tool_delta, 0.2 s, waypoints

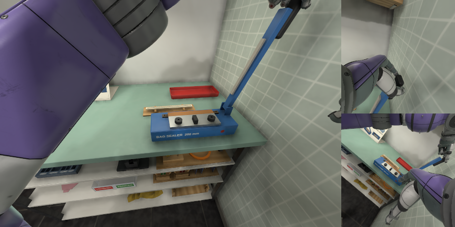R 217 77 47, 0 100 0, -26 1 97, 96, tips 15 -12 123, 21 106 124, 4 106 125, -13 107 122. L 311 -46 392, 71 70 9, 12 0 -99, 17, tips 15 -23 124, 16 -66 125, 7 -45 63, -11 -43 55. Base. Head 22 37. Camera 338, 0 61 80, 100 0 0

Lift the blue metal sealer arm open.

R500500500t500500500 L501499501500500500499t500501500i500499500m500500500r500500500 B500500500
